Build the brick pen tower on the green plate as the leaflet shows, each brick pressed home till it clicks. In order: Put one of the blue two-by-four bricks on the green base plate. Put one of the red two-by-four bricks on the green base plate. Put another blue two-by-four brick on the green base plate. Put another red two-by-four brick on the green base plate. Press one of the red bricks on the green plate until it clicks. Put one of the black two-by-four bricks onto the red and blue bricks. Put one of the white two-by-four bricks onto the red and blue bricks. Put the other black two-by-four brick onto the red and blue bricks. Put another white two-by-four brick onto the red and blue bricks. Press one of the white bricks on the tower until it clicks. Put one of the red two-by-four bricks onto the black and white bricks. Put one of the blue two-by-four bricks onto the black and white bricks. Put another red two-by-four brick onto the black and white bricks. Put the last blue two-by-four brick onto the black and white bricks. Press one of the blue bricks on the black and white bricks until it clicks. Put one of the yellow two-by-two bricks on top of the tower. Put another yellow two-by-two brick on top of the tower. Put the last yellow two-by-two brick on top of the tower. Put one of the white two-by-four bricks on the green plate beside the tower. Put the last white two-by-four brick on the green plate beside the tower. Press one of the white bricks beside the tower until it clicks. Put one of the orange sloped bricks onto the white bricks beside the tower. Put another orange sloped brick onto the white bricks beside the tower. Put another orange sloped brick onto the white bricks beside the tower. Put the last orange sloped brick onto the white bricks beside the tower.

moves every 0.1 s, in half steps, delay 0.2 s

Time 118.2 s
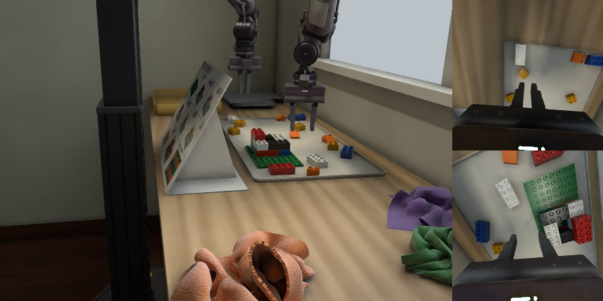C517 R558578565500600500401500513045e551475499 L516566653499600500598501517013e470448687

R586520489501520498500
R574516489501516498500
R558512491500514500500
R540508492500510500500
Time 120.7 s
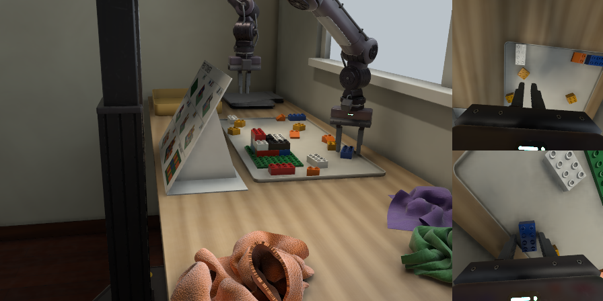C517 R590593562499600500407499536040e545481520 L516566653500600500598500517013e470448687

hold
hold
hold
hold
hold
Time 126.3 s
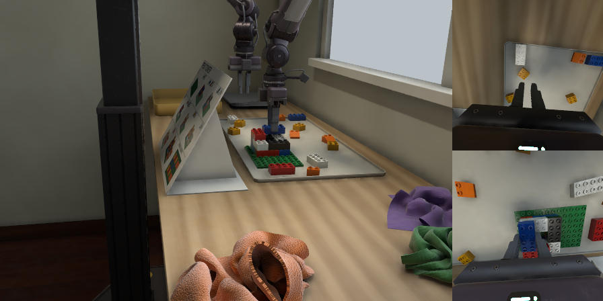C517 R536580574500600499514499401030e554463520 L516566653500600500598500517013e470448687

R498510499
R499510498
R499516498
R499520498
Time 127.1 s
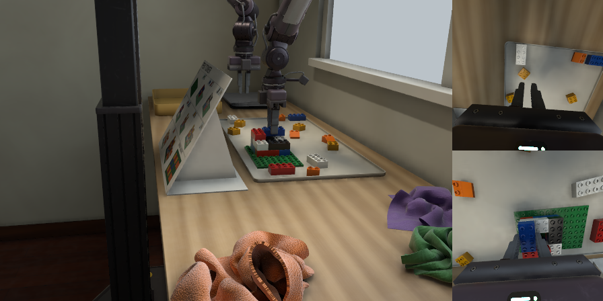C517 R535582574500600499514499401031e553464520 L516566653500600500598500517013e471448687

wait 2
R499516498
R499510498
R499504498
R499498498
R499494498
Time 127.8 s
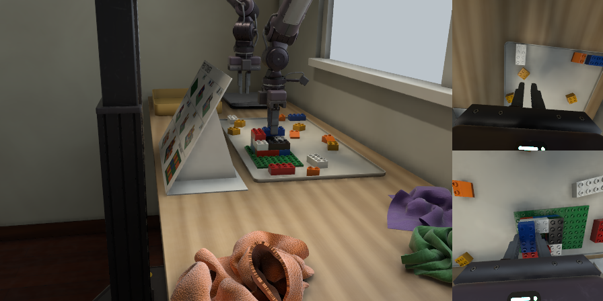C517 R535582574500600499514499401030e553464520 L516566653500600500598500517013e470448687

hold
R497496497
hold
R499500498
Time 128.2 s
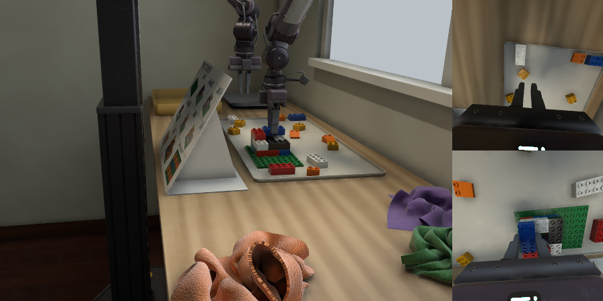C517 R536581574500600499514499401030e553464520 L516566653500600500598501517013e470448687

R501502498
R499506498
R498508499
R498510499
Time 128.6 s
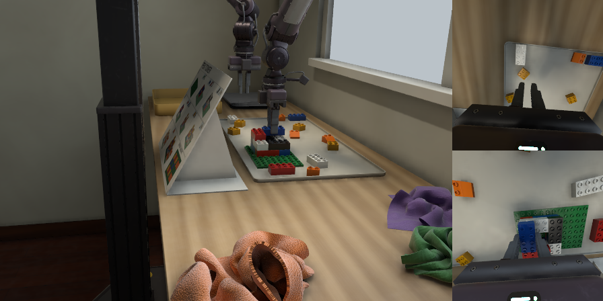C517 R536581574500600499514499401030e553464520 L516565653500600500598500517013e470448687

R499514498
R499518498
R499520498
hold
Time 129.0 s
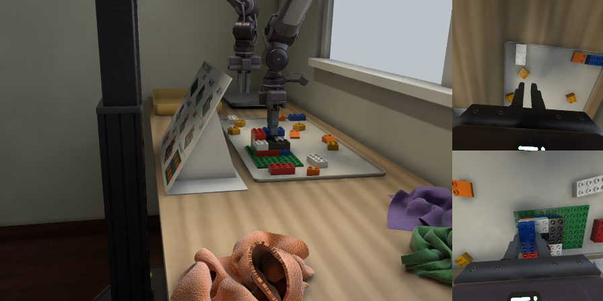C517 R535582574500600499514499401030e553465520 L516565653500600500598500517013e470448687

hold
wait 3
R499508498
R499502498500500500510
R499500498
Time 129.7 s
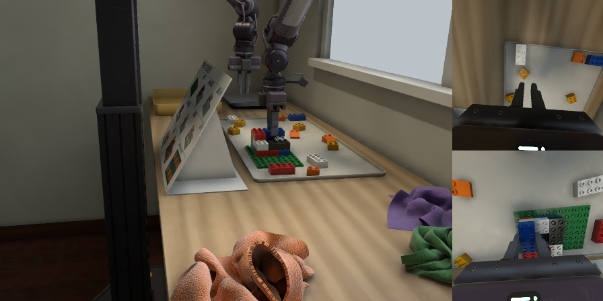C517 R535583574500600499514499401030e553465520 L516566653500600500598500517013e470448687

hold
hold
hold
hold
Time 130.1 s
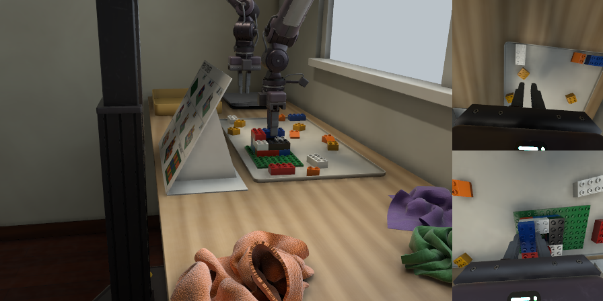C517 R535583574500600499514499401034e553465520 L516566653500600500598500517013e470448687

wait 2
R499488498
R499476498
R499464489
R499458475500500500505
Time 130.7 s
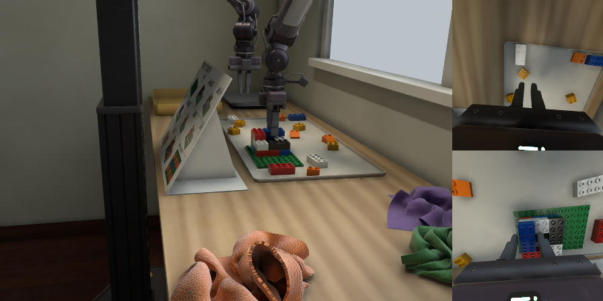C517 R535582574500600499514499401040e553465520 L516565653500600500598500517013e470448687

R502470449
R501490423
R500506411e509500417
R500516409e499518406
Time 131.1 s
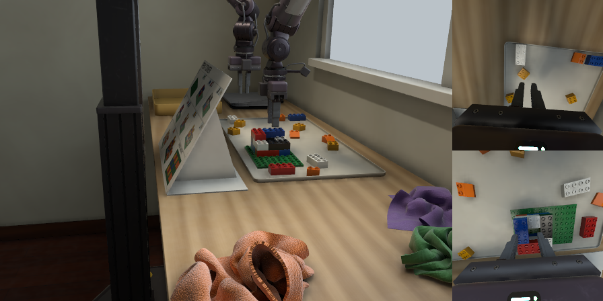C517 R536575568500600499514499401040e556459513 L516566653500600500598500517013e470448687

R499524406e489528397
R501526407e479528397
R500526411e473522401
R499526415500498500500e466520405
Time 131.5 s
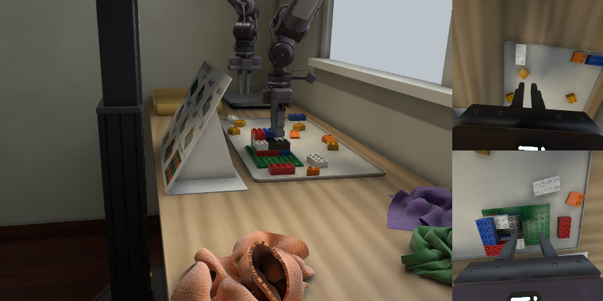C517 R536578548500600499514499401045e556462493 L516566653499600500598501517013e470448687

R500522427e469512425
R500518440e474504443
R501512461e478508461
R500506477e484506475
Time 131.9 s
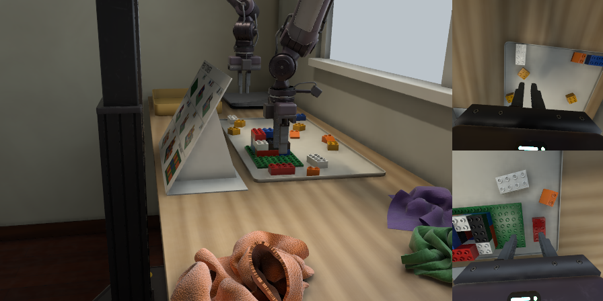C517 R536583530500600499515499401045e549466473 L516565653500600500598500517013e470448687

R499502489
hold
hold
hold
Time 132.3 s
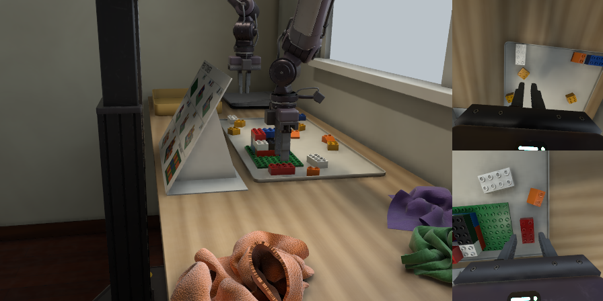C517 R536585524500600499515499401045e545467466 L516565653500600500598500517013e470448687

hold
R501508498
R501518498
R499528498500502500500
R498530499
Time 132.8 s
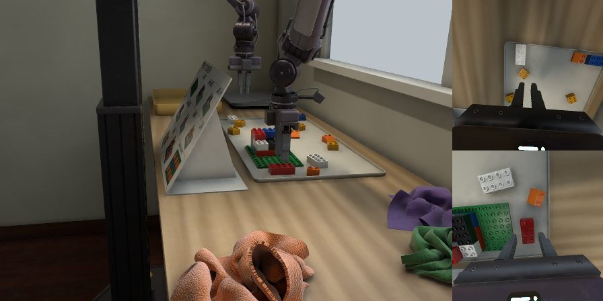C517 R537586524500600499515499401045e545468467 L516566653500600500598500517013e470448687

R499526498
R501518498
hold
hold
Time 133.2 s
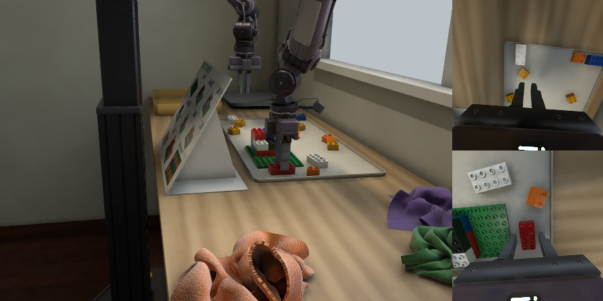C517 R537592524500600499514499401045e545471469 L516566653500600500598500517013e470448687

R498500499502500499460
R499500498501500498460
R499500498500500500460
hold
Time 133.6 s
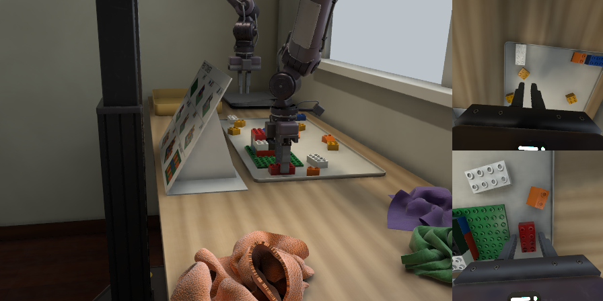C517 R537593524500600500514500401045e545472469 L516566653500600500598500517013e470448687

R500498500500500500466
hold
hold
hold
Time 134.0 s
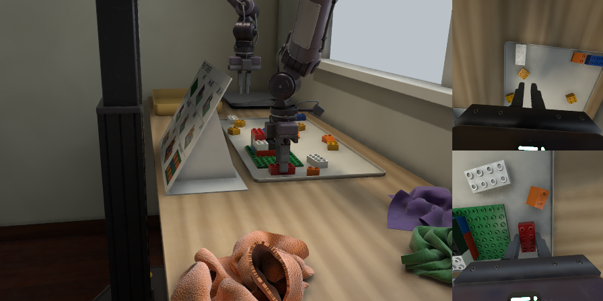C517 R537593524500600499514499401030e545472469 L516566653500600500598500517013e470448687

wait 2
R498488499500504500500
R498476506500510500500
R502464523500526500500
R504454538500546500500
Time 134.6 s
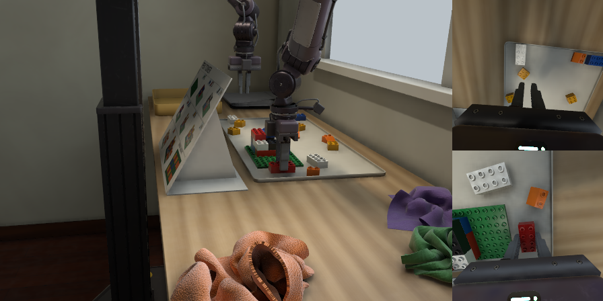C517 R537592524500600499513499401030e545471469 L516566653500600500598500517013e470448687

R504456551500562500500
R505464557500570500500e509514534
R504470561500572500500
R506474562500572500500
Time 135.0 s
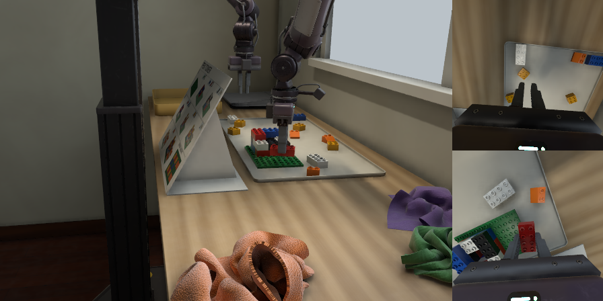C517 R538582534500600500474500404030e545472470 L516566653500600500598500517013e470448687

R506476560500572500500
R504478559500572500500
R505480557500572500500
R505484555500568500500
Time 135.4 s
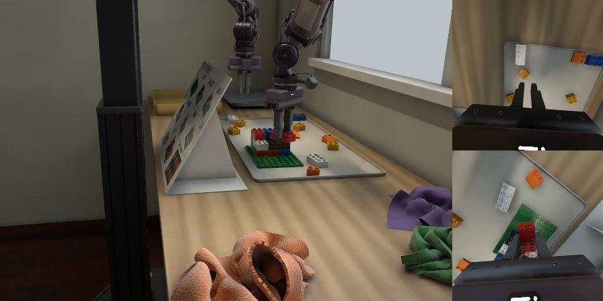C517 R540576548500600500427499432030e547477479 L516566653500600500598501517013e470448687

R506490547501558498500e502514544
R502496538501546498500e502510538
R503502526500532500500
R501508511500518500500
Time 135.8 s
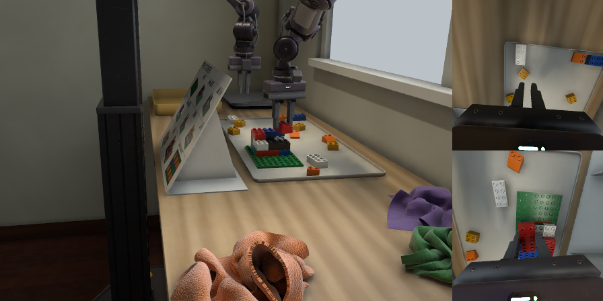C517 R541574560500600499404500474030e547481489 L516566653499600500598501517013e470448687

hold
R498500499502502501500
hold
R499500498500500500500
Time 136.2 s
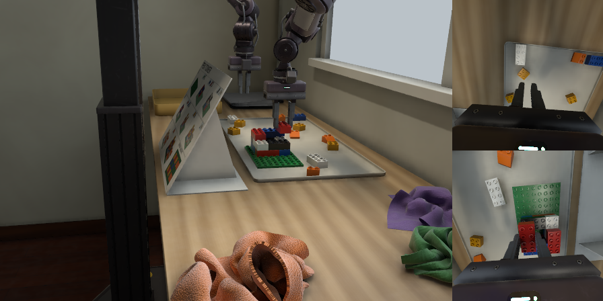C517 R542575563500600500401500486030e546483493 L516566653500600500598500517013e470448687

hold
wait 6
R499502498
R499506496
R499512496
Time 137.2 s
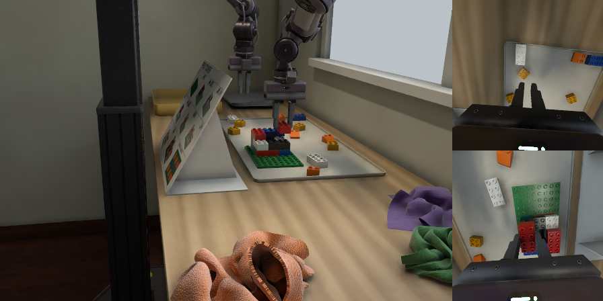C517 R541575563500600500401499486030e546483493 L516566653500600500598500517013e470448687

R499516498
R498516499
R498514501
R498510499
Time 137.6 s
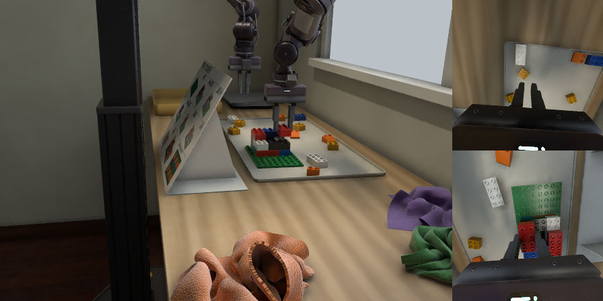C517 R542578563499600500401499486030e546484493 L516566653500600500598500517013e470448687

R499508498
R499508498
R498508499
R498510499
